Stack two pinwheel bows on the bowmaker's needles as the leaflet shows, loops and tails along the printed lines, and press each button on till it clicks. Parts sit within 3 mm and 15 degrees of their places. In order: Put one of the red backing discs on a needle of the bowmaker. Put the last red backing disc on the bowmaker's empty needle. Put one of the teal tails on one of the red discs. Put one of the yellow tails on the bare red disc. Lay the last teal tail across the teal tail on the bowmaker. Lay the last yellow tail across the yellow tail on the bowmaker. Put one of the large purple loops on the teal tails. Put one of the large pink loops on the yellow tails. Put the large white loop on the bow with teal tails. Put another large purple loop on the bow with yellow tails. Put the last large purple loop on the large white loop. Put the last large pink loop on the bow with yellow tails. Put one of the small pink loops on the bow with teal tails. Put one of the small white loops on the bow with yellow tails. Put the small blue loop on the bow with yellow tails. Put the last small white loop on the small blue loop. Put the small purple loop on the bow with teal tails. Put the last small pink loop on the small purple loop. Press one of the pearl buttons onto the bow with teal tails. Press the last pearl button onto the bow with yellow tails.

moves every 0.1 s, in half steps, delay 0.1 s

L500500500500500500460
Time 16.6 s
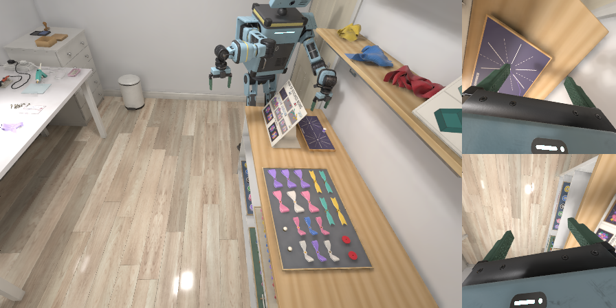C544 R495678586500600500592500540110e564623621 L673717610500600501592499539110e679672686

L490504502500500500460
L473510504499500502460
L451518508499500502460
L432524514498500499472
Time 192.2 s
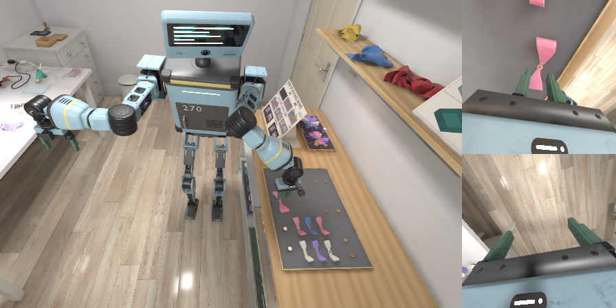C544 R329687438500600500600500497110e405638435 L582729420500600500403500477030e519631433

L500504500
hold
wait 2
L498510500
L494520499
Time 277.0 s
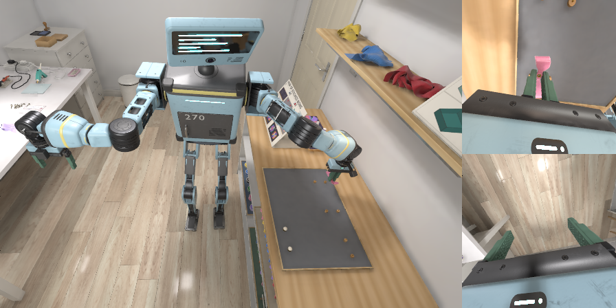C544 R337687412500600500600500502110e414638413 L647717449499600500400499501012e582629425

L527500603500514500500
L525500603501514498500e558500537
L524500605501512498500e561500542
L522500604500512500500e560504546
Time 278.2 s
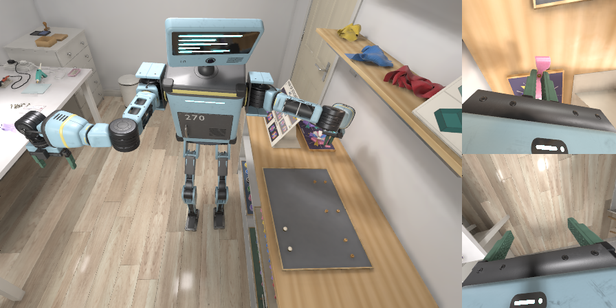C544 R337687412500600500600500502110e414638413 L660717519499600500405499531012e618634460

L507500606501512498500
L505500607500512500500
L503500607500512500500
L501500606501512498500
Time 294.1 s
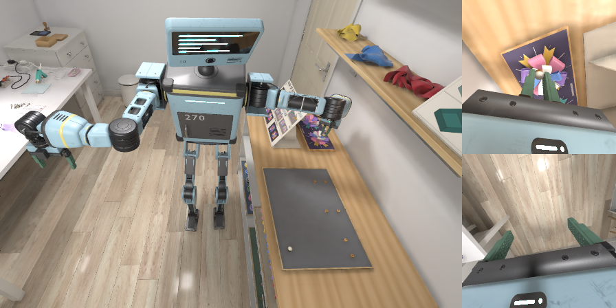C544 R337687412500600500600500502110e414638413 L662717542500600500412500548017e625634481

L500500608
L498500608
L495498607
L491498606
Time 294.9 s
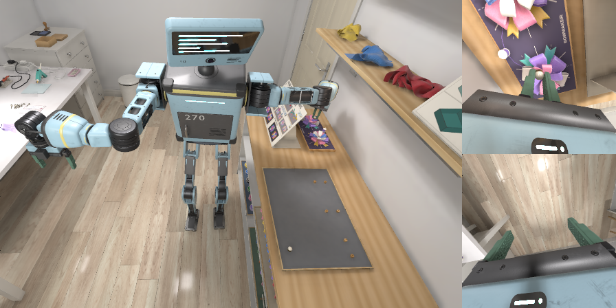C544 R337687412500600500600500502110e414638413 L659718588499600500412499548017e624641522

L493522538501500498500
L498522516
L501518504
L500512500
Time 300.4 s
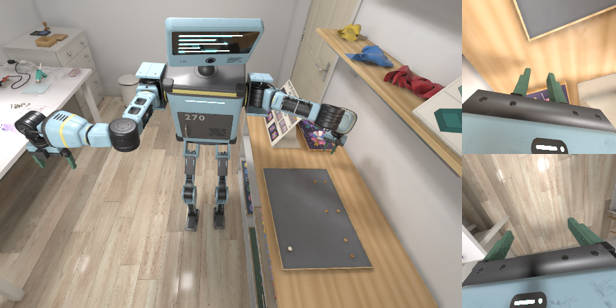C544 R337687412500600500600500502110e414638413 L656717492500600500412500548034e605625443

L471500390e439488443
L469500391e438492447
L467500391e433492450
L464500392e435494457
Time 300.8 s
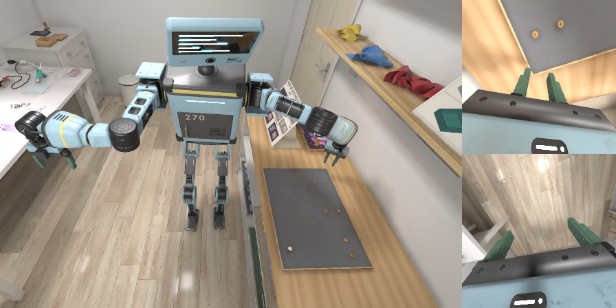C544 R337688412500600500600500502110e414638413 L650717468500600500412500548034e591623431

L461500395e434494461
L459500397e433496464
L455500396
L452500397
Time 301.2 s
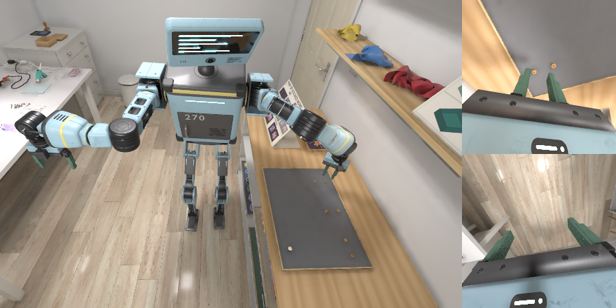C544 R337687412500600500600500502110e414638413 L641717444500600500412500548034e576622423

L450500398
L448500398e437502480
L445500399e442504484
L444500403e444508486
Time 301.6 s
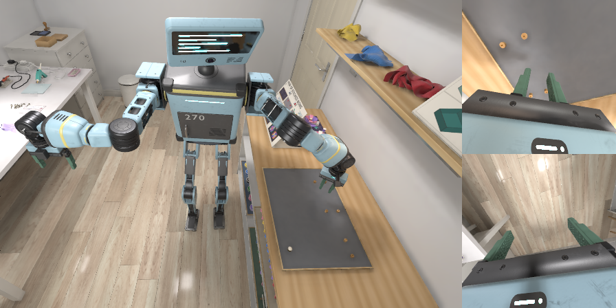C544 R337688412500600500600500502110e414638413 L631717425500600500412500548034e565623419

L440500404e445510489
L438500403e446510491
L438500405e450512494
L435500409e454514495
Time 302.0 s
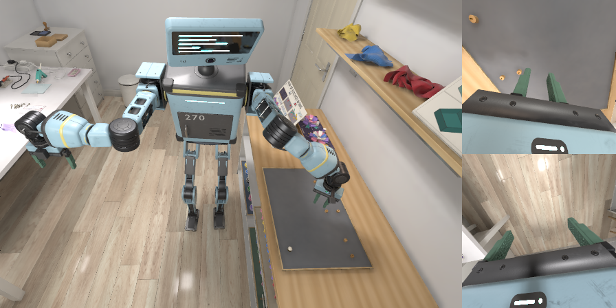C544 R337688412500600500600500502110e414638413 L617717401500600500412500548034e549626416

L432498410e457514496
L430502411e461518497
L430498409e467518499
L429502413e475522499
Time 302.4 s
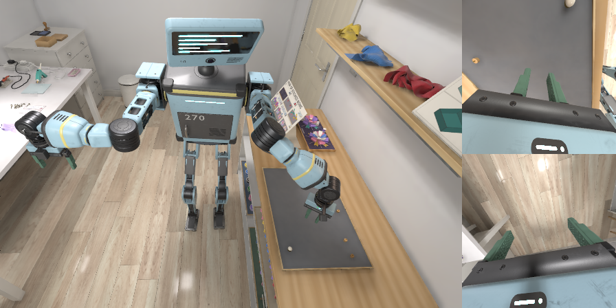C544 R337687412500600500600500502110e414638413 L602717381500600500412500548034e540630415

L428508417e482526499
L433518427
L446534441
L467546464
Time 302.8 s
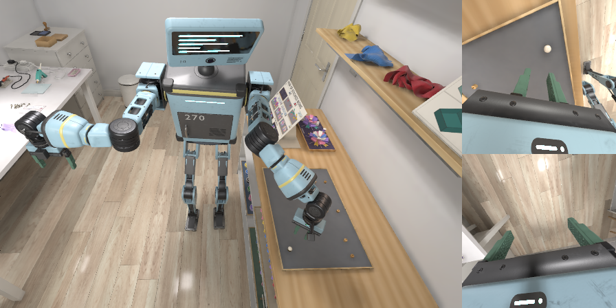C544 R337688412500600500600500502110e414638413 L588719365500600501412500548034e538635415

L484550483
L495540495
L501524498
hold
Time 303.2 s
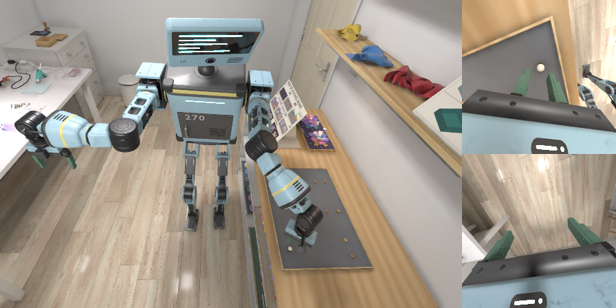C544 R337687412500600500600500502110e414638413 L583729360500600501412499548034e540644416

L500502500
hold
hold
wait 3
L496510499
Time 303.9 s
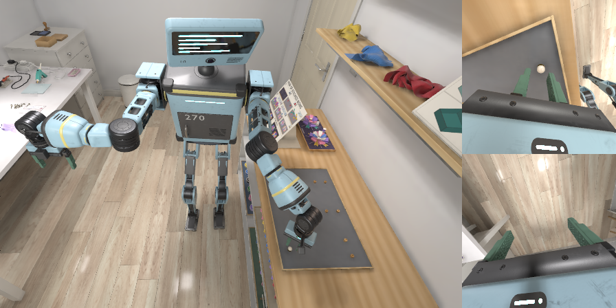C544 R337687412500600500600500502110e414638413 L583730360500600500412500548034e540644416

L494518500
L495524503
L496524501
L498522499
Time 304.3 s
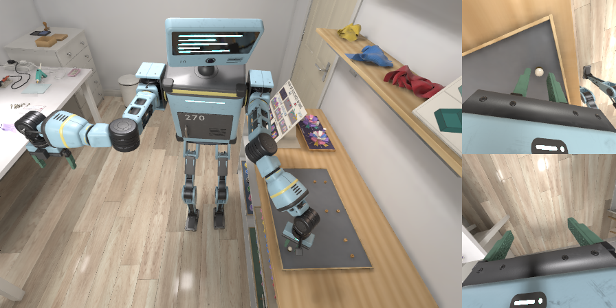C544 R337687412500600500600500502110e414638413 L582734360500600500412500548034e540646416

L500516500
hold
L500502500
L500502500500500500466
Le506494500
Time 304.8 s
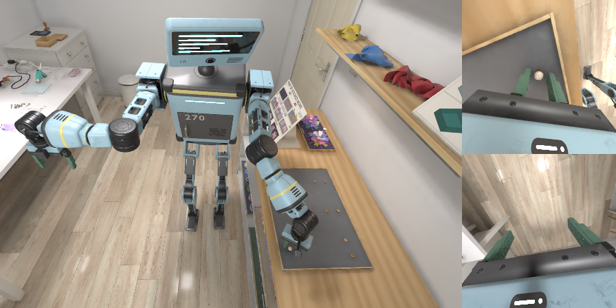C544 R337687412500600500600500502110e414638413 L582737360500600500412500548034e541649416

hold
L501498498
hold
hold
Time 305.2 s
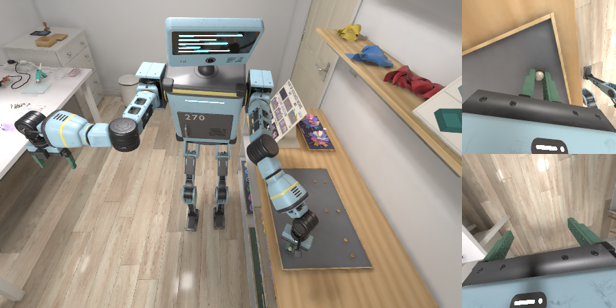C544 R337687412500600500600500502110e414638413 L582737360500600500412500548017e542648416

L500482500
L500460500
L503438503
L511428512
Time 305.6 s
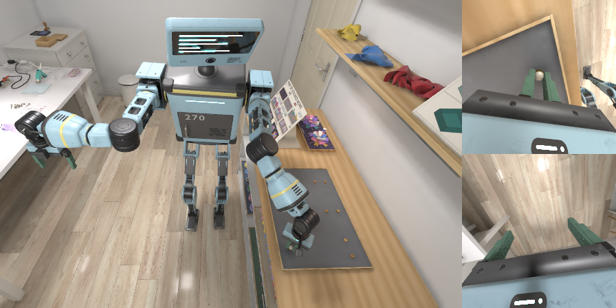C544 R337687412500600500600500502110e414638413 L582731360500600500412500548017e539643416

L527432529
L545448548e496448499
L559470564e508456500
L567486573e516468501
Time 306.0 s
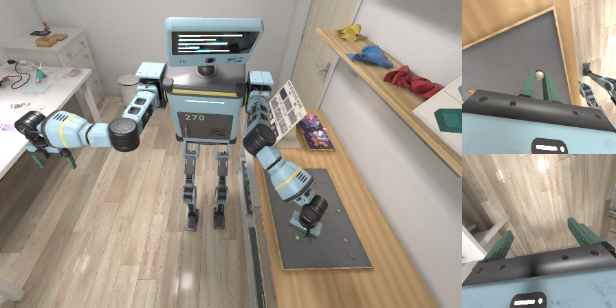C544 R337688412500600500600500502110e414638413 L590718368500600500412500548017e537632416

L571496578e523478500
L568500582e527482499
L566500583e533482501
L563502585e537486502
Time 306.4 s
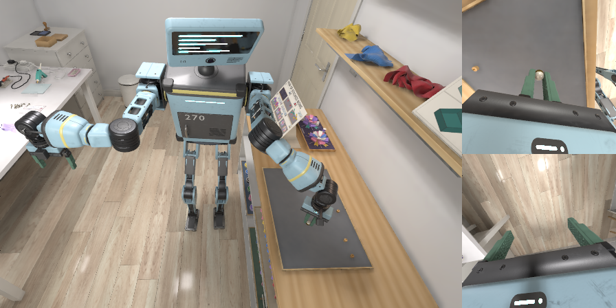C544 R337688412500600500600500502110e414638413 L605717385500600500412500548017e543627416

L563498585e541486503
L561502586e543488504
L559500585e546488505
L556500589e548488507
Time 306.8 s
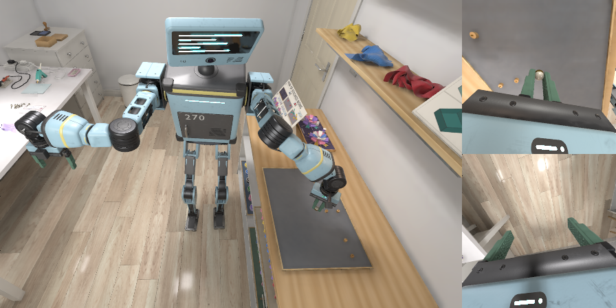C544 R337688412500600500600500502110e414638413 L617717402500600500412500548017e550625416

L555500591e551488510
L553500590e557492512
L551500591e558496514
L548500593e558498516
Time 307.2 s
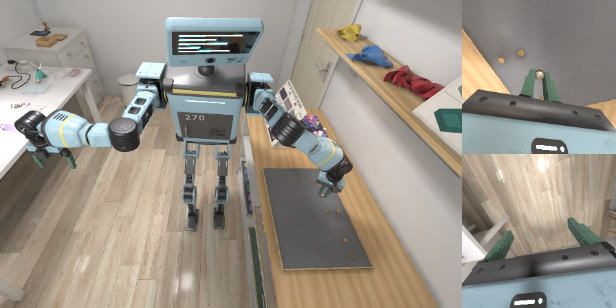C544 R337688412500600500600500502110e414638413 L630717424500600500412500548017e565623419

L548498595e562496522
L545500596502502501500e564498524
L544498596e565496529
L539502596
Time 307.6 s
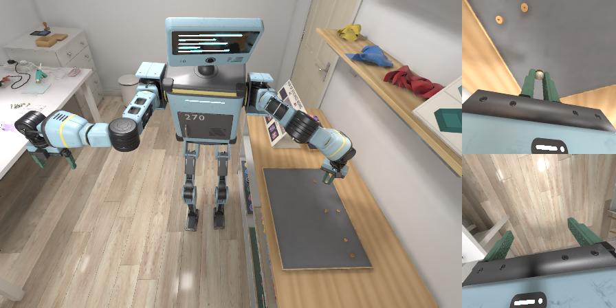C544 R337687412500600500600500502110e414638413 L639717442499600500412500548017e576622423

L539500598
L536500600
L534500599
L532500601e564502547
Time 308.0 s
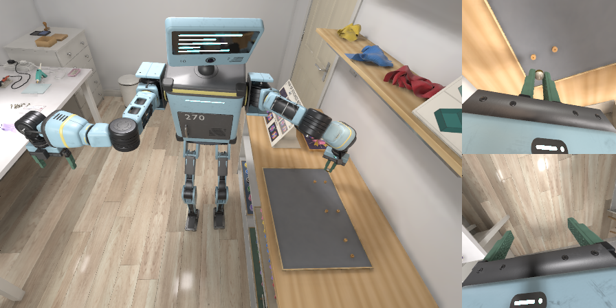C544 R337688412500600500600500502110e414638413 L647717464499600500413499549017e590623430

L529500602
L525500601
L525500601
L523500602
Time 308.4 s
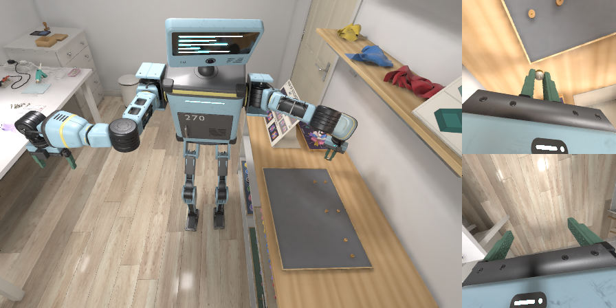C544 R337687412500600500600500502110e414638413 L654717489499600501413499549017e606625444

L521500602e552508567
L519500603
L516500604
L514500604
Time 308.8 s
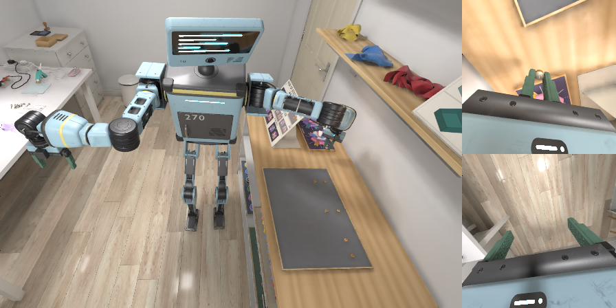C544 R337687412500600500600500502110e414638413 L658717509499600501413499549017e615627455

L512500603
L510500603
L508502598
L504506587499500498500
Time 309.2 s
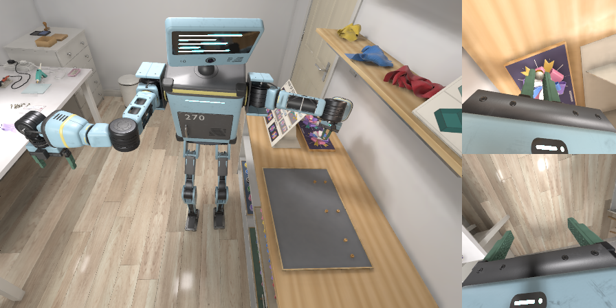C544 R337687412500600500600500502110e414638413 L661717534499600501413499549017e624632476

L503512561
L502518538
L502522515
L501518504
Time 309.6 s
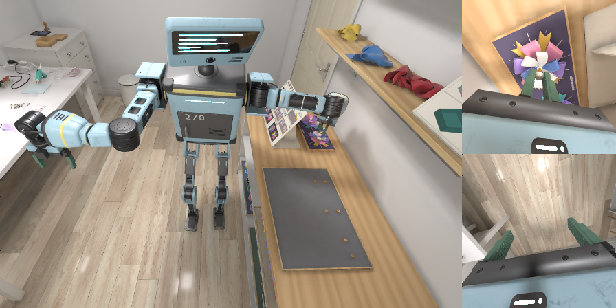C544 R337687412500600500600500502110e414638413 L661720546500600500413500549017e626634484

L500510500
hold
hold
L501500498
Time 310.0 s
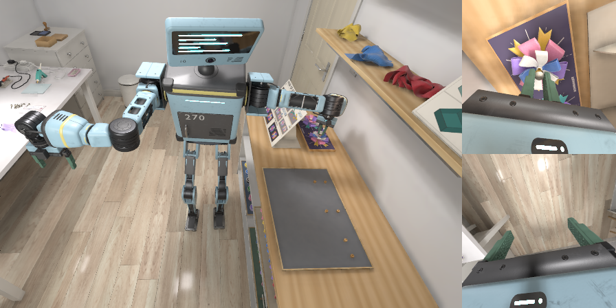C544 R337687412500600500600500502110e414638413 L661722546500600500413500549017e626635485

hold
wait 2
L499502502
L499506502
L499510502
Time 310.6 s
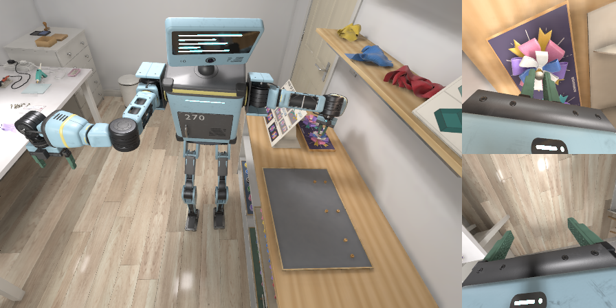C544 R337687412500600500600500502110e414638413 L661722546500600500413500549017e626635485

L500512500
L500512500
L500510500
L500510500
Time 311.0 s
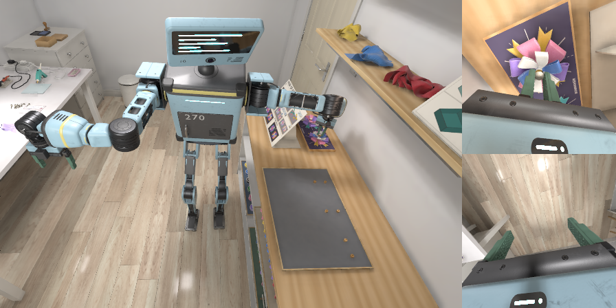C544 R337687412500600500600500502110e414638413 L661725547500600500413500549017e626635487

L500508500
L500508500
L501508498
L501506498
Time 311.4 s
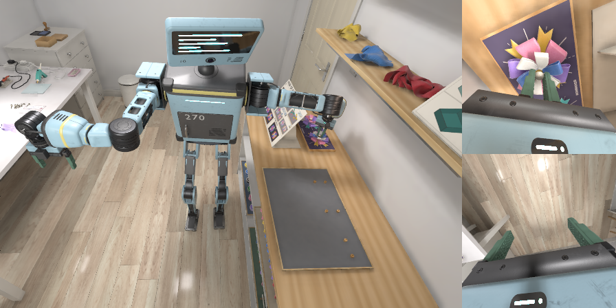C544 R337687412500600500600500502110e414638413 L661727547500600500413500549017e627636488

L501508498
L501510498
L500500500
L501500498
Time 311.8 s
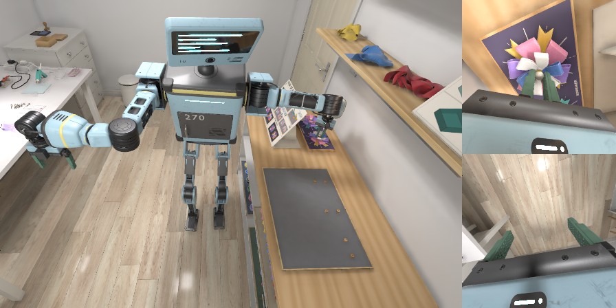C544 R337688412500600500600500502110e414638413 L661727547500600500413500549017e627636488

hold
hold
hold
hold
L501500498499500502510
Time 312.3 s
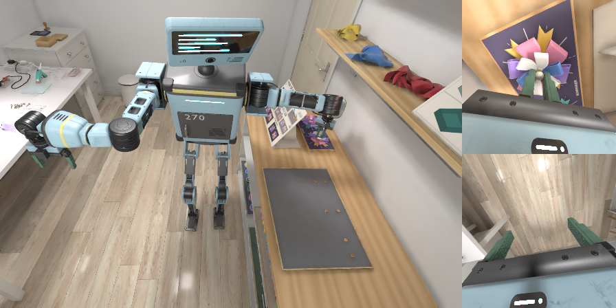C544 R337687412500600500600500502110e414638413 L661727547500600500413500549017e627636488

L501500498499500502505
hold
hold
hold
hold
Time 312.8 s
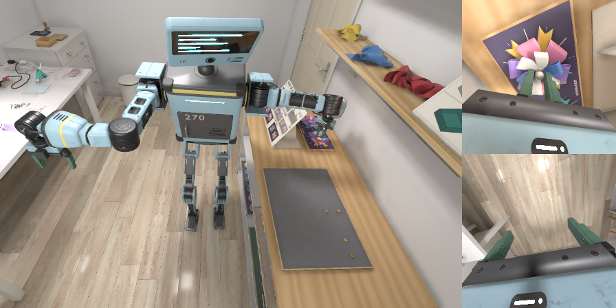C544 R337687412500600500600500502110e414638413 L661727547499600500413499549021e627636488

L500488500
L500468500500500500540
L498446499500500500540
L495430496500500500540
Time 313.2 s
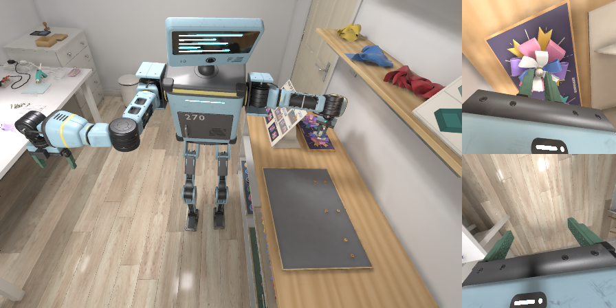C544 R337687412500600500600500502110e414638413 L661720546500600500413500549036e626635485

L491418495500500500540
L490414493500500500540
L490422491
L490436491
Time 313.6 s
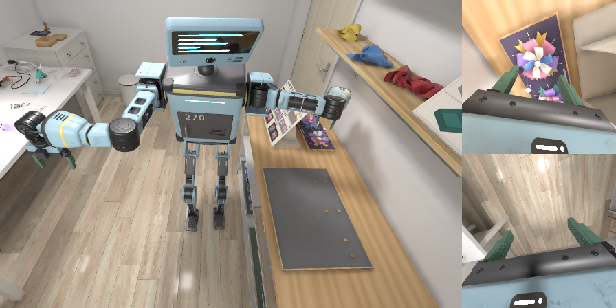C544 R337687412500600500600500502110e414638413 L660704545500600500413500549086e625633479

L493456496
L497472497
L498486499
hold
